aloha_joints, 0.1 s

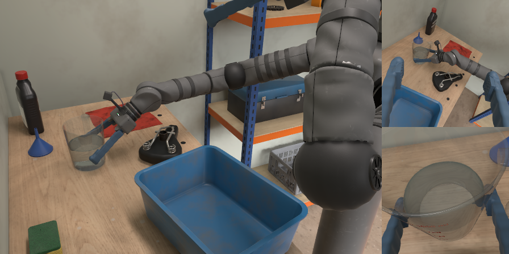R joints 66 17 -68 61 -135 40 -1, 822 -16 54, 69 46 -55, 55 -83 0, 114. L joints 97 52 -27 130 -124 114 14, 404 161 520, 72 -53 -45, -54 -83 12, 124. Camera 419 888 642, 8 -88 -48, -100 -9 0
[1.687, 0.904, -0.470, 2.267, -2.166, 1.997, 0.251, 1.00, 1.154, 0.293, -1.186, 1.057, -2.362, 0.700, -0.014, 0.92]

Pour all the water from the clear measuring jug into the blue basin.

[1.688, 0.903, -0.470, 2.268, -2.166, 1.997, 0.252, 1.00, 1.214, 0.315, -1.186, 1.109, -2.364, 0.774, -0.003, 0.84]
